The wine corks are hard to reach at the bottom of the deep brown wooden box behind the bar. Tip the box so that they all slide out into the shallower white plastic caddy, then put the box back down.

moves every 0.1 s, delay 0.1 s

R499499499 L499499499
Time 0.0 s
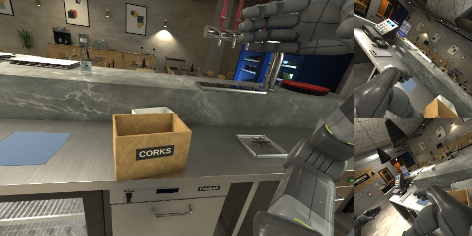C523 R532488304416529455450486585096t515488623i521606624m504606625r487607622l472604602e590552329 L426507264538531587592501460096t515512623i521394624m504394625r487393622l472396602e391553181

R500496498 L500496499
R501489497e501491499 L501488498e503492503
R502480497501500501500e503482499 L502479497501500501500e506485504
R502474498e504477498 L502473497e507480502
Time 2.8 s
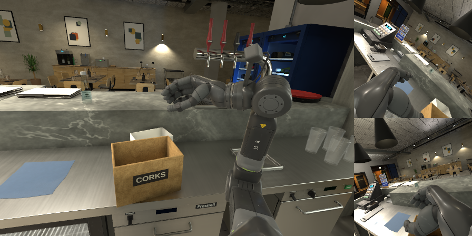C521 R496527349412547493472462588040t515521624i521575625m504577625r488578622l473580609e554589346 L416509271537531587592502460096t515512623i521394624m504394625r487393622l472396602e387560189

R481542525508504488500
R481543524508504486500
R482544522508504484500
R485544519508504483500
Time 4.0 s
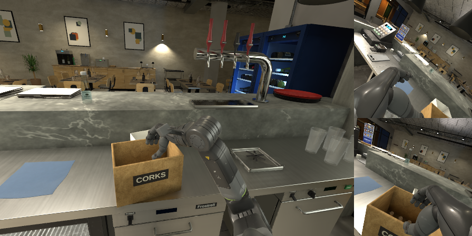C521 R483573370453586518460461583046t515517624i521577625m504577625r488578622l473579609e559607335 L416510271537531587592502460096t515512623i521394624m504394625r487393622l472396602e387560189

hold
hold
hold
R499498498
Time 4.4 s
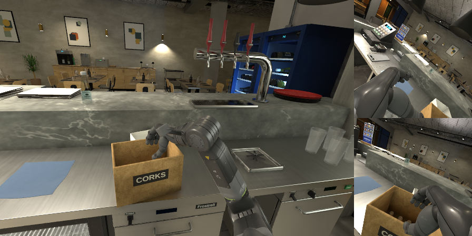C521 R483573370453586518460461583046t515517624i521577625m504577625r488578622l473579609e559607335 L416510271537531587592502460096t515512623i521394624m504394625r487393622l472396602e387560189

R499497497
hold
hold
hold
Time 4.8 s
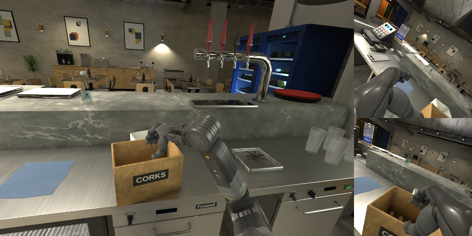C521 R483573370453586518460461583046t515517624i521577625m504577625r488578622l473579609e559607335 L416510271537531587592502460096t515512623i521394624m504394625r487393622l472396602e387560189

R499507499499499494500t500504500i500496500m500496500r500495500l500496500
R499516498499498489500
R498524498498498486500i500496500
R498528499498498487500t500508499i500497499m500498499e506497499
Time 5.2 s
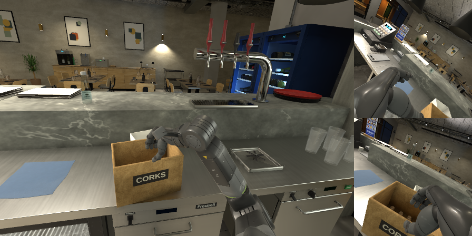C521 R483578370461591516455466583039t515520624i521574625m504573625r488574622l473576609e560605336 L416510271537531587592502460096t515512623i521394624m504394625r487393622l472396602e387560189

R498530499499498490500t500500501i500499500m500499500e504507494
R499530499500499494500t500504500i500497500m500498500e503514488
R500526499t500498501i500500501m500500501
R500521499t500499500
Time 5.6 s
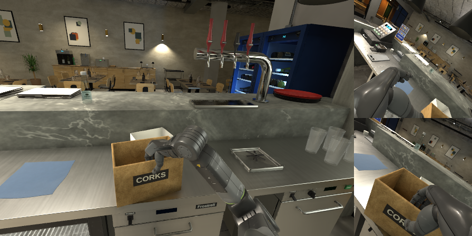C521 R483591370473595514449474582033t515523624i521571625m504572625r488573622l473576609e563607333 L416510271537531587592501460096t515512623i521394624m504394625r487393622l472396602e387560189

R500515498500500500500m500501500
R500511498
R499505499
R499501499
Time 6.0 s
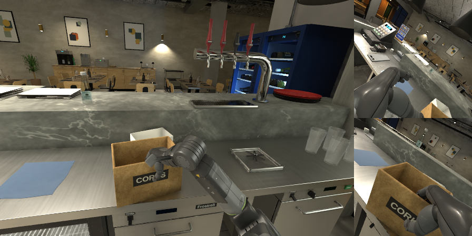C521 R483598370473595514449474582036t515521624i521572626m504572625r488573622l473576609e564612328 L416510271537531587592502460096t515512623i521394624m504394625r487393622l472396602e387560189

hold
hold
Rt500505500i500494500m500495500r500495500l500495500
hold
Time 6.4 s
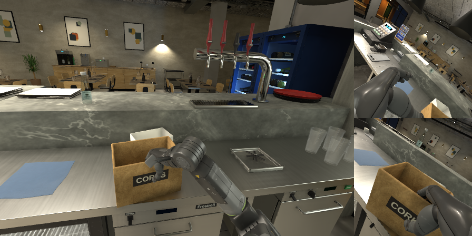C521 R483598370473595514449474582036t515521624i521572626m504572625r488573622l473575609e564612328 L416510271537531587592502460096t515512623i521394624m504394625r487393622l472396602e387560189

Rt500505500i500494500m500495500r500495500l500495500
Rt500504500i500494500m500495500r500495500l500495500
Rt500504500i500494500m500495500r500495500l500495500
Rt500504500i500494500m500495500r500495500l500495500
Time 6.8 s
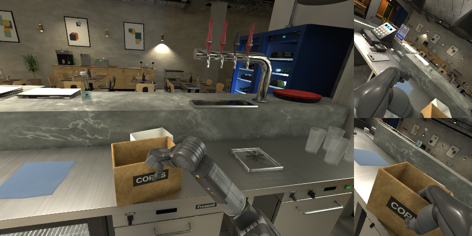C521 R483598370473595514449474582022t515527624i521564626m504566625r488566622l472569609e564612328 L416510271537531587592502460096t515512623i521394624m504394625r487393622l472396602e387560189

Rt500504500i500494500m500495500r500495500l500495500
Rt500504500i500494500m500495500r500495500l500495500
Rt500504500i500493500m500495500r500495500l500495500
Rt500505500i500499499m500495500r500494500l500495500
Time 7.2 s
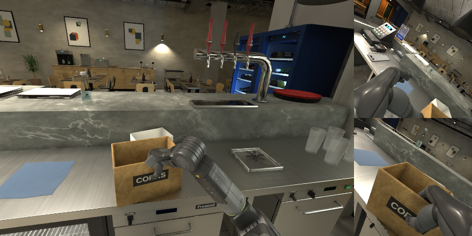C521 R483598370473595514449474582012t515532624i521558626m504559626r488560622l472562609e564612328 L416510271537531587592502460096t515512623i521394624m504394625r487393622l472396602e387560189

Rt500505500m500495500r500494500l500495500
Rt500501500m500494500r500494500l500495500
Rt500501500i500498500m500499500r500495500l500494500
Rt501515495i499489497m500497498
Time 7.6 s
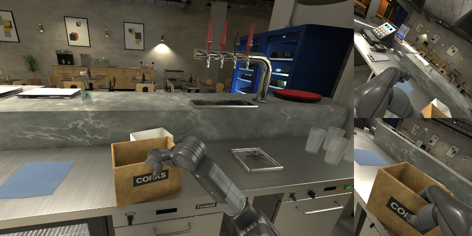C521 R483598370473595514449474582006t515535625i521558626m504554626r488553622l472556609e564612328 L416510271537531587592502460096t515512623i521394624m504394625r487393622l472396602e387560189

Rt503529487i499482493m500493495
Rt505537480i499478490m501490494r501494497
hold
Rt504535481i499477490m501490495r501493497l500499500
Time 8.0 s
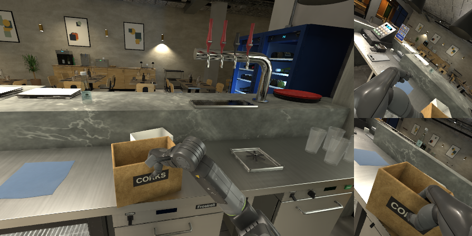C521 R483598370473595514449474582002t516538624i519556625m504554625r487551622l472552609e564612328 L416510271537531587592502460096t515512623i521394624m504394625r487393622l472396602e387560189

Rm500489494
hold
hold
R499497499
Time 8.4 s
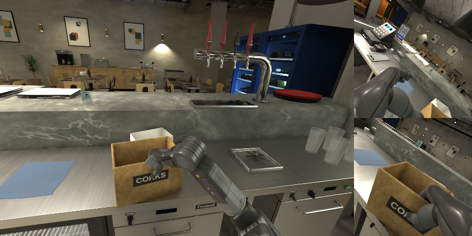C521 R483598370473595514449474582001t516538624i520556626m504554625r487551622l472552609e564612328 L416510271537531587592502460096t515512623i521394624m504394625r487393622l472396602e387560189

hold
R500495499
R500493499
R500489499
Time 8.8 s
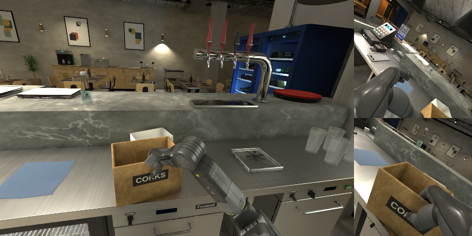C521 R483598369474596513449474582001t517538624i520556626m504553625r487550622l472552609e564612328 L416510271537531587592501460096t515512623i521394624m504394625r487393622l472396602e387560189

R500485499t502535481i499478489m501491495
R500476501e495487514
R500466503e494479519
R499457506e495469523
